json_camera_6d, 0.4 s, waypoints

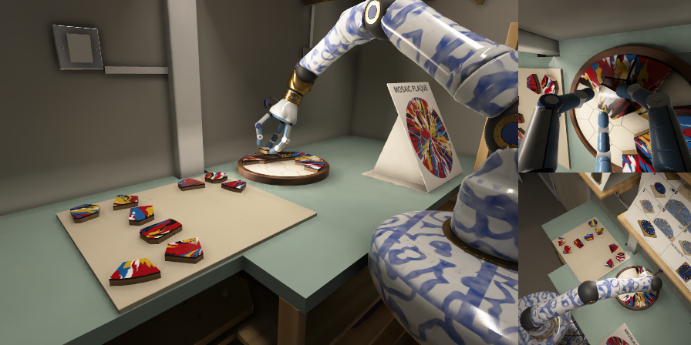R 27 -84 943, -46 87 19, 87 39 31, 40, tips 0 -26 145, 27 13 146, -26 13 146. Base. Camera 294, 1 -95 -32
{"arm": {"position": [0.027, -0.084, 0.943], "rotation": [-0.196, -0.308, 0.931, 0.868, 0.388, 0.311], "gripper": 0.040, "thumb": [0.000, -0.026, 0.145], "index": [0.027, 0.013, 0.146], "middle": [-0.026, 0.013, 0.146]}, "base": [0.000, 0.000, 0.000]}

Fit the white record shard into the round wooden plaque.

{"arm": {"position": [0.071, -0.101, 1.017], "rotation": [0.097, -0.312, 0.945, 0.882, 0.468, 0.064], "gripper": 0.026, "thumb": [0.000, -0.026, 0.145], "index": [0.021, 0.012, 0.144], "middle": [-0.021, 0.012, 0.144]}, "base": [0.000, 0.000, 0.000]}
